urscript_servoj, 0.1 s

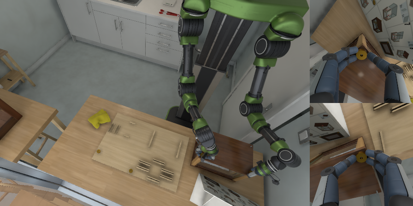R joints -27 31 77 29 -80 133, 604 97 1066, 0 -1 -100, -26 -97 1, 21, tips 0 -20 144, 12 18 145, -12 18 146. L joints 25 24 88 36 -95 119, 602 390 1066, -1 1 -100, 71 -71 -1, 21, tips 0 22 143, 12 -16 145, -12 -18 146. Torso joints 786. Base. Camera 983 -137 2038, -53 -14 -83, -34 94 6
servoj([-0.4639, 0.5340, 1.3427, 0.4987, -1.3972, 2.3298]) # right
rq_move(213) # right
set_thumb([0.000, -0.020, 0.144]) # right
set_index([0.012, 0.018, 0.145]) # right
set_middle([-0.012, 0.018, 0.146]) # right
servoj([0.4287, 0.4143, 1.5385, 0.6356, -1.6532, 2.0823]) # left
rq_move(212) # left
set_thumb([0.000, 0.022, 0.143]) # left
set_index([0.012, -0.016, 0.145]) # left
set_middle([-0.012, -0.018, 0.146]) # left
set_torso([0.786])
set_base([0.000, 0.000, 0.0000])

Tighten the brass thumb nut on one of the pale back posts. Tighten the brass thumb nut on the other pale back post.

servoj([-0.4324, 0.6561, 1.1325, 0.6997, -1.6963, 1.7496]) # right
rq_move(215) # right
set_thumb([0.000, -0.021, 0.144]) # right
set_index([0.012, 0.018, 0.146]) # right
servoj([0.3754, 0.3245, 1.6738, 0.3338, -1.3775, 2.6573]) # left
set_thumb([0.000, 0.024, 0.144]) # left
set_index([0.012, -0.016, 0.146]) # left
set_middle([-0.012, -0.017, 0.146]) # left
set_base([0.000, 0.000, 0.0002])
